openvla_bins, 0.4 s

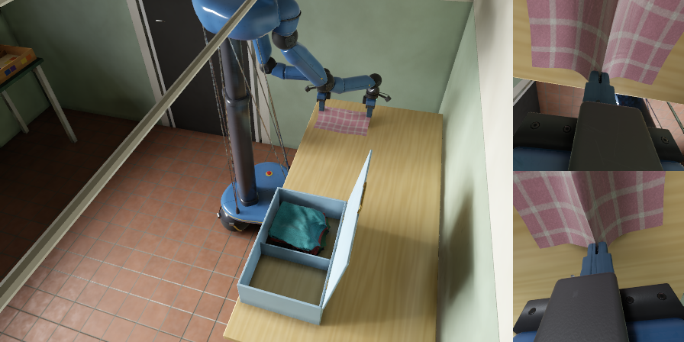R 642 -321 2266, 7 71 70, 32 -68 66, 2. L 384 -369 2341, 7 71 70, -32 68 -66, 2. Base. Camera 1469, -7 -71 -70

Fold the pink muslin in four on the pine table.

124 104 90 128 128 128 3 124 103 91 128 128 128 5 128 128 128
